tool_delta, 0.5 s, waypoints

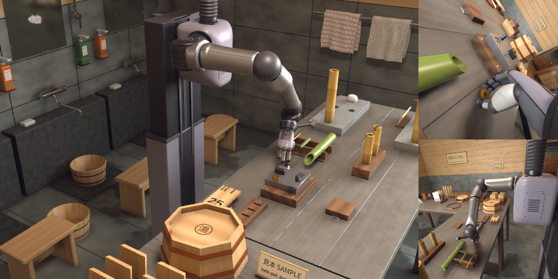R 271 862 1551, 0 100 0, -33 -1 -95, 18, tips 13 23 104, 20 53 105, 5 54 105, -8 34 53. Base. Camera 874, 0 44 90, 100 0 0

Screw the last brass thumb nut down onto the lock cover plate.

R501503490500500495485t501513496i499493498m499493497r500500496 B500500500
